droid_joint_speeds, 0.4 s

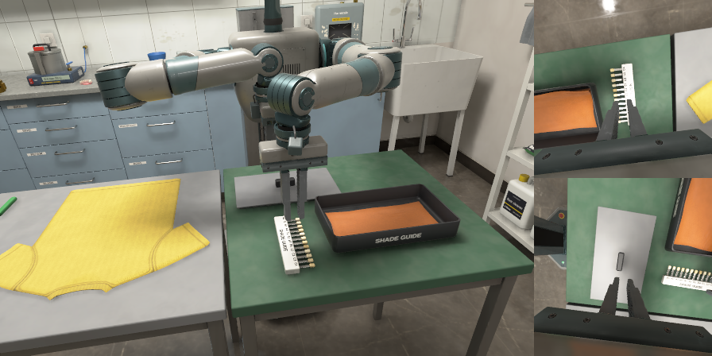R joints 97 31 -84 124 -80 94 6, 471 -100 110, 0 0 -100, 100 -5 0, 18. L joints 96 -4 -90 54 -85 93 56, 702 -95 88, 0 0 -100, -3 -100 0, 18. Torso joints 574. Base. Camera 1315 -240 524, -87 13 -48, 17 98 -5

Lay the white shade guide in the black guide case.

[0.00, 0.00, 0.00, 0.00, 0.00, 0.00, 0.00, 0.86, 0.00, 0.00, 0.00, 0.00, 0.00, 0.00, 0.00, 0.86, 0.000, 0.000, 0.000, 0.000]
